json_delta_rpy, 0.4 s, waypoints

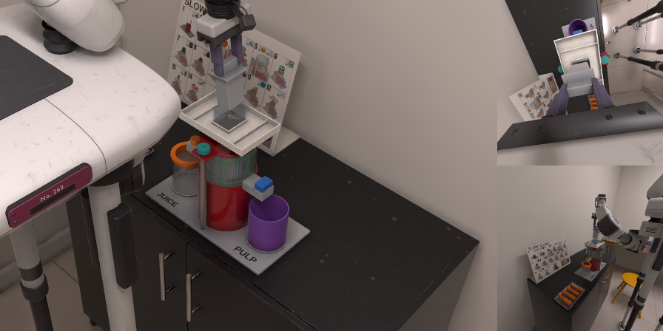R 561 4 438, 6 -8 -100, -100 0 -6, 43. Base. Camera -380 -844 1267, 58 48 -66, 67 -74 5

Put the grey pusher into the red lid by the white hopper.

{"arm": {"position": {"x": 0.0, "y": -0.2, "z": -9.8}, "rotation": {"roll": 0.0, "pitch": 0.0, "yaw": 0.1}, "grip": 0.33}, "base": {"forward": 0.0, "left": 0.1, "turn_left": 0.0}}
